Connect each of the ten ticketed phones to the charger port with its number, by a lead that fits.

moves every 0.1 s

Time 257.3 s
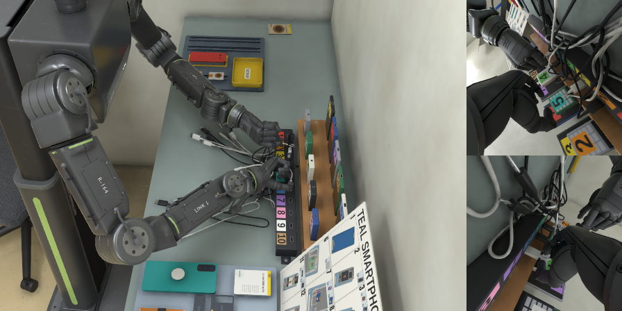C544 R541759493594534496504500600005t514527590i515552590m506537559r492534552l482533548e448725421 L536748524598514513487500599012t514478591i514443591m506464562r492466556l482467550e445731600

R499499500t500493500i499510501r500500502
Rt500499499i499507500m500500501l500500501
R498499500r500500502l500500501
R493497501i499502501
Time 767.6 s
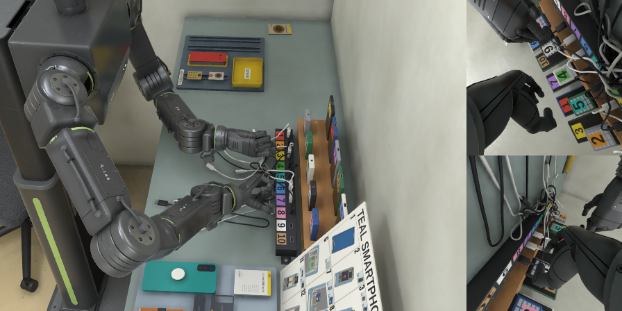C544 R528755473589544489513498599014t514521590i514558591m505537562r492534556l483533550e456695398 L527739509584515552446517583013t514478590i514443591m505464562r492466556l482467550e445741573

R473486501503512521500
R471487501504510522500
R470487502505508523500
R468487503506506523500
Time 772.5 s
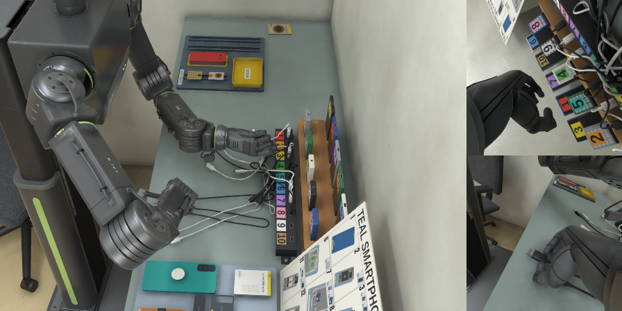C544 R459775486465593508521499598008t514525590i515553592m505536563r491533555l482533550e460692400 L527739510584515552446517583013t514478590i514443591m505464562r492466556l482467550e445741573

Ri500495500
Ri500495500
Rt500497500i500499499
Rt500500499i500498498m500500499r500501499l500500499
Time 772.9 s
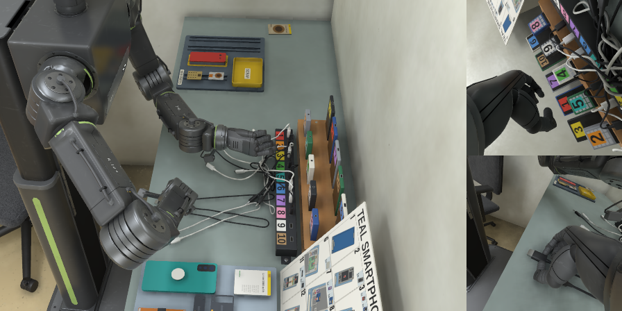C544 R459775486465593508521500598006t514525590i515551592m505536563r491533555l482533550e460692400 L527739510584515552446517583013t514478590i514443591m505464562r492466556l482467550e445741573

Rt501503498i501496497m500500497r500500497l500500498
Rl501500498
Rt501504499i501495499m500500497r500500498l501500498
Rt500504499m500500497r500500498l501500498
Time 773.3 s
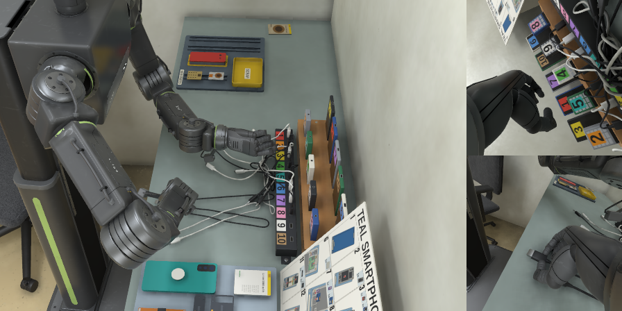C544 R459775486465593508521500598004t515526590i516549591m505536559r491534553l482533548e460692400 L527739510584515552446517583013t514478590i514443591m505464562r492466556l482467550e445741573

Rr500500498
Rt500505498i501495498m500500497r500500498l500500498
Rr500500498l500500498
hold
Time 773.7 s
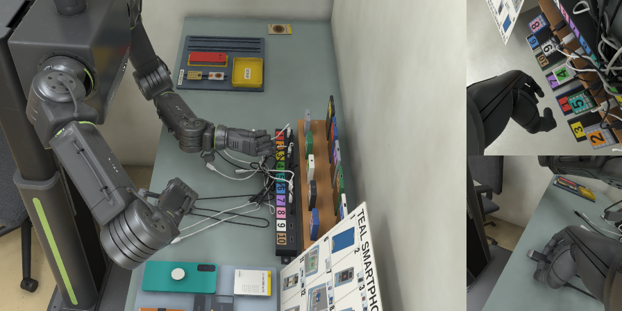C544 R459775486465593508521500598004t515526590i516549592m505536556r491534552l482533546e461692400 L527739510584515552446517583013t514478590i514443591m505464562r492466556l482467550e445741573

Rm500500498r500500498l500500498
hold
hold
Rm500501498r500501498l500501499
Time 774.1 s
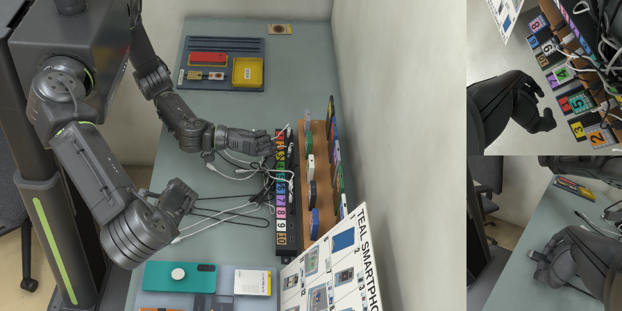C544 R459775486465594508521500598004t515526590i516549592m505537554r491534550l482533544e460692400 L527739510584515552446517583013t514478590i514443591m505464562r492466556l482467550e445741573

hold
hold
hold
R498498500t501506498i501494497r500501498l500501499
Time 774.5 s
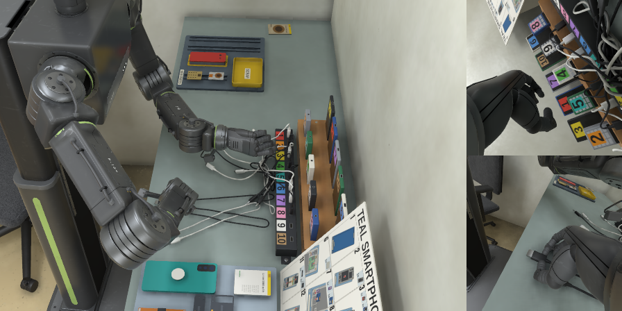C544 R459775486465593508521500598005t515526590i516549592m505537553r491535549l482534544e460692400 L527739510584515552446517583013t514478590i514443591m505464562r492466556l482467550e445741573

R499494500t501508497i501492496
R500488500
R502482500499501499500t500505498i500494497r500501499
R507475498499501496500t500503499i500496498r500501500
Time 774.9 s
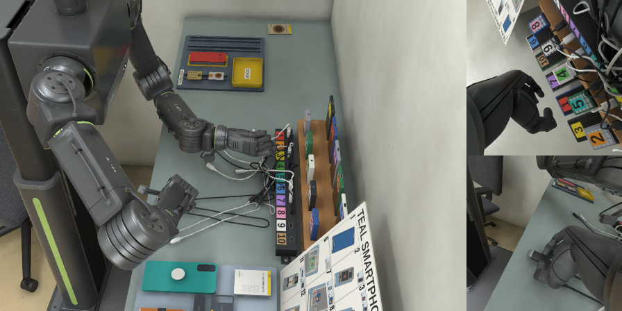C544 R460772485465593508522500598005t515526590i516549592m505537553r491536547l481535543e460690399 L527739510584514552446517583013t514478590i514443591m505464562r492466556l482467550e445741573

R512470496498502493500m500500501r500500501l501500501
R520469492496503487500m500500502
R526472488494505483500r500499502l501499502
R531475486493506479500
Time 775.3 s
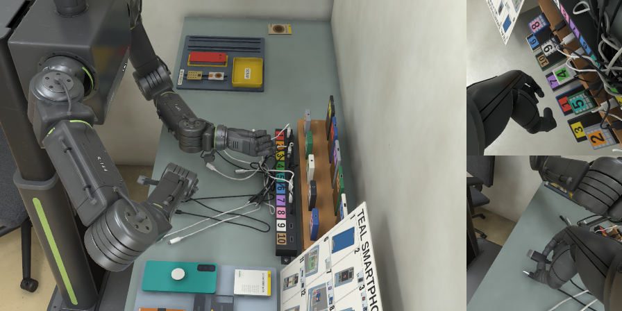C544 R467761482479598504525501597005t515526590i515549592m505537555r492535549l482534544e456685395 L527739510584514552446517583013t514478590i514443591m505464562r492466556l482467550e445741573

R532477486493506478500
R533478486492506477500
R533479486492506477500t501505498
R533481486492505476500i501495498r500500499l500501499
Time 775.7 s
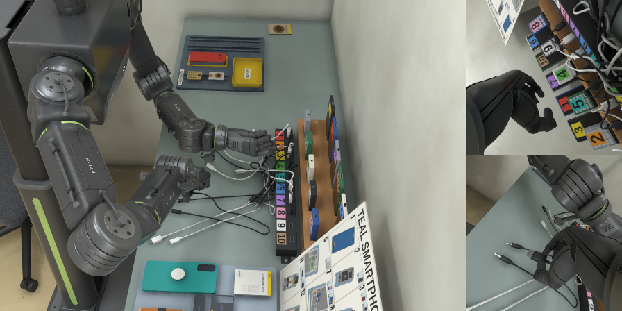C544 R479754477505600497532502595005t515526590i515549592m505537555r492535549l482534545e450683391 L527739510584514552446517583013t514478590i514443591m505464562r492466556l482467550e445741573

R532484486492505476500t501506498i501494497m500500499r500501498
R532487487492504476500t500507497
R532491487492503476500t500508497i501493496m500500498l500500499
R532494488492501476500 L499499498
